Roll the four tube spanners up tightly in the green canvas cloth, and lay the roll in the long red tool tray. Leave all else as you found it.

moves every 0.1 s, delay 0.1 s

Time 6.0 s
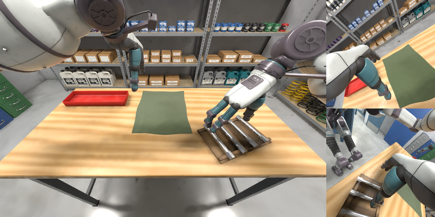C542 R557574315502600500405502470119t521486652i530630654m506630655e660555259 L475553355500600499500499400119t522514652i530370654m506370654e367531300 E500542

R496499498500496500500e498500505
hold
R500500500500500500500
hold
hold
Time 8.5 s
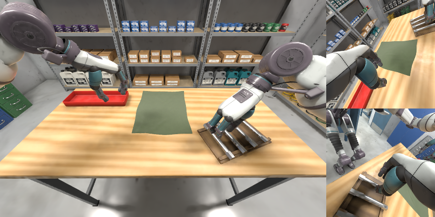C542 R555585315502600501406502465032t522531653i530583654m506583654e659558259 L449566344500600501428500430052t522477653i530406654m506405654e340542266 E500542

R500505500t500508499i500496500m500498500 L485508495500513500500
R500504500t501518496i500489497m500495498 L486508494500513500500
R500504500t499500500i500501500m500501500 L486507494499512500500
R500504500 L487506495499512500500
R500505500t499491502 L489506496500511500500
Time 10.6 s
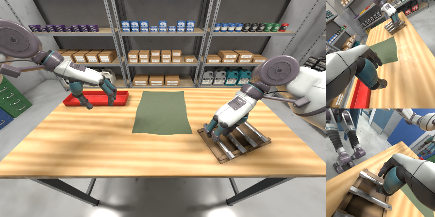C542 R555593315502600501406502465031t521532653i530584655m506584654e659561258 L436573339501600500406500466056t521480653i530404655m506404655e335544254 E500542

R500506500
R500506500
R500506499
R500506500
R500506500
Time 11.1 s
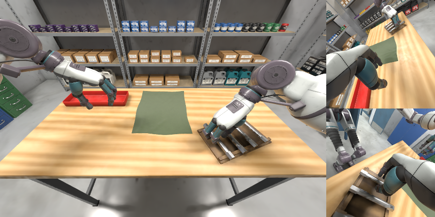C542 R555596315502600501406502465031t521532653i530584655m506584654e659562257 L436573339501600500406500466056t521480653i530404655m506404655e335544254 E500542

R500506500
R500505500
R500505500
R500506500
R500506500
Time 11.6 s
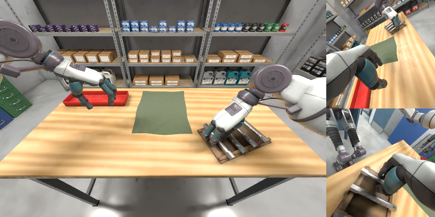C542 R555599315502600501406502465031t521532653i530584655m506584654e659562257 L436573339501600500406500466056t521480653i530404655m506404655e335544254 E500542

R500506500
R500506500
R500500500
hold
hold
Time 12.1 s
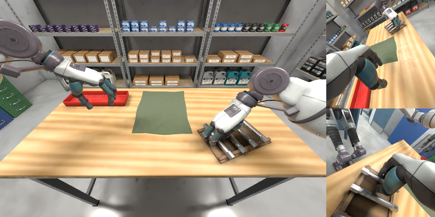C542 R554600315502600500406502465031t521532653i529584654m506584654e659563257 L436573339501600500406500465056t521480653i530404655m506404655e335544254 E500542

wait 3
R500499500i501500500
hold
R500499500
hold
hold
Rt501502500i499497500m500497500
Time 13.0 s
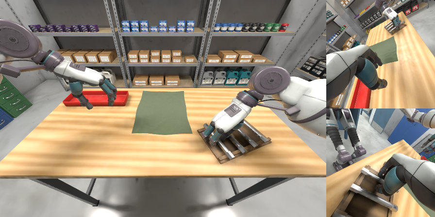C542 R554600315502600501406502465031t521532653i530584655m506584654e659563257 L436573339501600500406500466056t521480653i530404655m506404655e335544254 E500542

Rt501504500i499495500m500495500
hold
Rt500503500i500495500m500495500
Rt500503500i500495500m500495500
Ri500495500m500495500
Rt500503500i500495500m500495500
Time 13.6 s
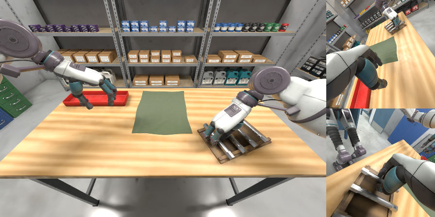C542 R554600315502600501406502465020t522537653i530577655m506577654e659563257 L436573339501600500406500466056t521480653i530404655m506404655e335544254 E500542

Rt500503500i500495500m500495500
Rt500503500i500494500m500495500
Rt500502499i500498499m500499499
Rt501509498i500495498m500498499
Rt501516495i500491496m500497498
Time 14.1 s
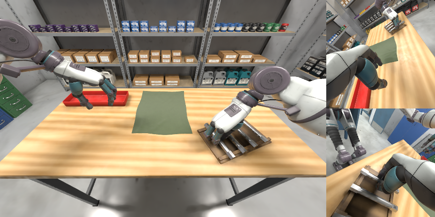C542 R554600315502600501406502465014t522538653i530572655m506572655e659563257 L436573339501600500406500466056t521480653i530404655m506404655e335544254 E500542

Rt501517495i500490496m500496498
Rt501517495i500488496m500494497
hold
hold
R500489500500503500500i499489496
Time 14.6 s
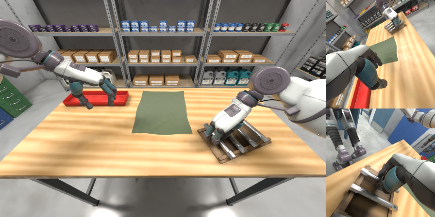C542 R554600315502600501406502465011t522541652i530571654m506572654e659563257 L436573339501600500406500466056t521480653i530404655m506404655e335544254 E500542

R500477500500506500500
R498467502500508500500
R496466504500511500500
R490475509500515501500
R484488513500517501500
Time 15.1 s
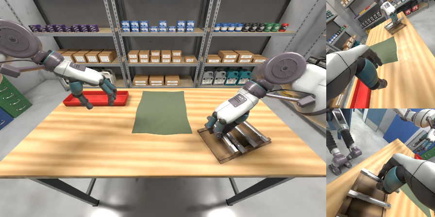C542 R554588316502600501403502476010t521541653i530571654m506572654e660560257 L436573339501600500406500466056t521480653i530404655m506404655e335544254 E500542

R479496517500518501500e494501512
R478499518500519500500e494500513
R478500518500519500500
R478501518500519500500
R477501518501519501500
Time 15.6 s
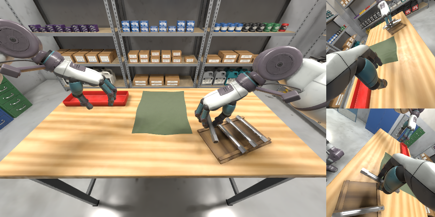C542 R545585324502600499400502506010t521541653i530571654m506572654e657560263 L436573339500600500406500466056t521480653i530404655m506404655e335544254 E500542

R478501518501519501500
R478500518501519500500
R478501518501519500500
R477501518501519500500
R478501518501519500500
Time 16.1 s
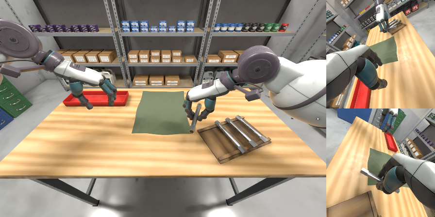C542 R532586334502600499410502543010t521541653i530571654m506572654e651562273 L436573339500600500406500466056t521480653i530404655m506404655e335544254 E500542

R478501518501519500500e483502523
R478501518501519500500
R478500518501519500500
R477501518501519500500
R477501518501519500500
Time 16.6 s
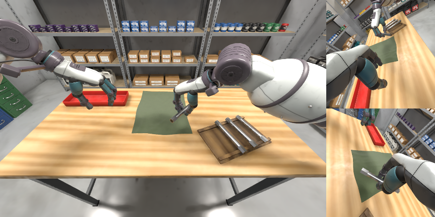C542 R521586344501600498430502571010t521541653i530571654m506572654e641564286 L436573339500600500406500466056t521480653i530404655m506404655e335544254 E500542

R478501518500519500500
R478501518500519500500
R478501518501519499500
R477501518501520499500e467500527
R477502518501520499500e466499526
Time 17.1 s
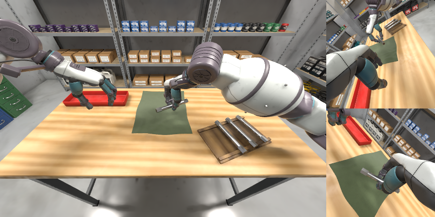C542 R509586353500600498458502591010t521541653i530571654m506572654e626567299 L436573339500600500406500466056t521480653i530404655m506404655e335544254 E500542

R479503517501519499500e466500524
R481506515500518499500e468503520
R486514512500515500500e475507513
R491523507500511500500
R497528503500507499500
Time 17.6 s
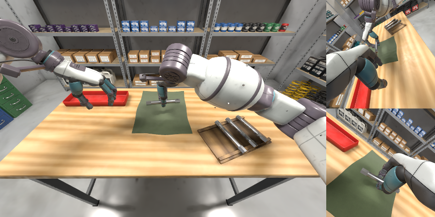C542 R499589362500600498490502599010t521541653i530571654m506572654e610568310 L436573339500600500406500466056t521480653i530404655m506404655e335544254 E500542

R499526501501505499500
R500521500501504500500
R500514499500503500500
R500507499
R500502500
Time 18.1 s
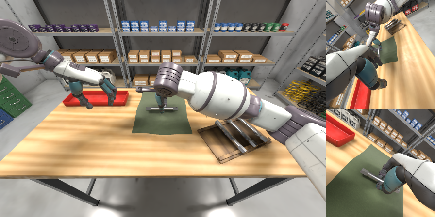C542 R498601362500600498500502600010t521541653i530571654m506572654e607575309 L436573339500600500406500466056t521480653i530404655m506404655e335544254 E500542

R500500500501500500500
hold
hold
Re502495501
Re505484503
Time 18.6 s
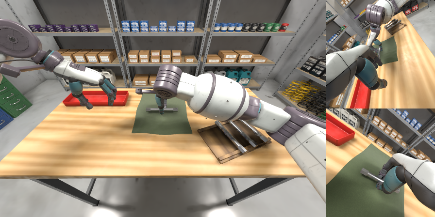C542 R498602362500600499500501600010t521541653i530571654m506572654e607575309 L436573339501600500406500466056t521480653i530404655m506404655e335544254 E500542

Re507474505
R500499500e508469505
Re507469505
Re506468504
Re505468504
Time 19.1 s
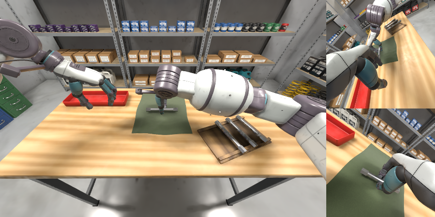C542 R498602362500600499500501600010t521541653i530571654m506572654e610563312 L436573339501600500406500466056t521480653i530404655m506404655e335544254 E500542

Re503466504
R500500500499500500500e504469503
R500499500e501467503
Re501473502
hold
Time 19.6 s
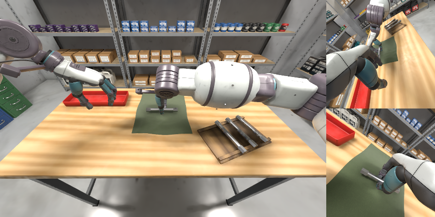C542 R498602362500600498500502600010t521541653i530571654m506572654e612546313 L436573339500600500406500465056t521480653i530404655m506404655e335544254 E500542

hold
hold
hold
Rt501511497i500494498m500498499
R499498500t500500499i500504499m500506500
R500497500t500492500i500512500m500510500
